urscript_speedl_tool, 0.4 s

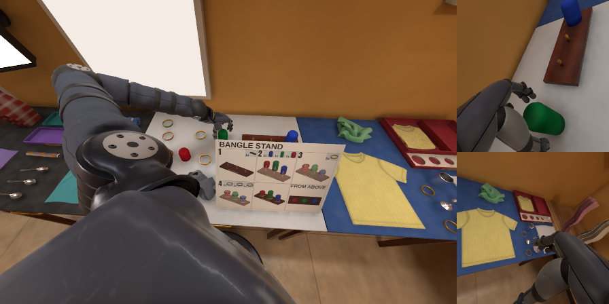R 565 250 5, 0 100 0, 71 0 71, 96, tips 15 -12 123, 21 106 124, 4 106 125, -13 107 122, -28 104 102. L -28 565 511, 0 100 0, -75 0 -66, 74, tips 15 -3 124, 24 -91 126, 6 -91 125, -10 -40 66, -21 -39 60. Base. Head 45 55. Camera 1432, 0 82 57, 100 0 0

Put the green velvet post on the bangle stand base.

speedl(in_tool([0.000, 0.000, 0.000, 0.00, 0.00, 0.00]), a=5) # right
rq_move(0) # right
set_thumb([0.000, 0.000, 0.000]) # right
set_index([0.000, 0.000, 0.000]) # right
set_middle([0.000, 0.000, 0.000]) # right
set_ring([0.000, 0.000, 0.000]) # right
set_little([0.000, 0.000, 0.000]) # right
speedl(in_tool([0.000, 0.000, 0.025, 0.00, 0.00, 0.00]), a=5) # left
rq_move(60) # left
set_thumb([0.000, 0.000, 0.000]) # left
set_index([0.000, 0.000, 0.000]) # left
set_middle([0.000, 0.000, 0.000]) # left
set_ring([0.000, 0.000, 0.000]) # left
set_little([0.000, 0.000, 0.000]) # left
set_base([0.000, 0.000, 0.000])
set_head([0.00, 0.00])
